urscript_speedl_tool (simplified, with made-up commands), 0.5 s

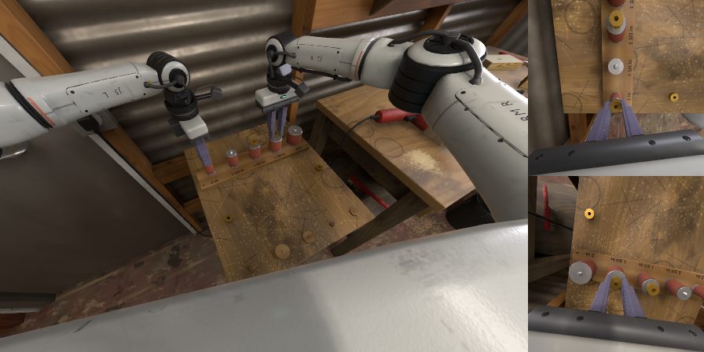R 42 428 486, 0 100 -1, -87 0 -50, 24. L -189 427 369, 0 100 0, 58 0 -81, 25. Base. Head -12 55. Camera 1277, 0 82 57, 100 0 0

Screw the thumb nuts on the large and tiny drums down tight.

right: speedl(in_tool([0.000, 0.000, 0.000, 0.00, 0.00, 1.00]), a=5)
right: rq_move(227)
left: speedl(in_tool([-0.001, -0.001, 0.000, 0.00, 0.00, 1.03]), a=5)
left: rq_move(226)
set_base([0.000, 0.000, 0.000])
set_head([0.00, 0.00])
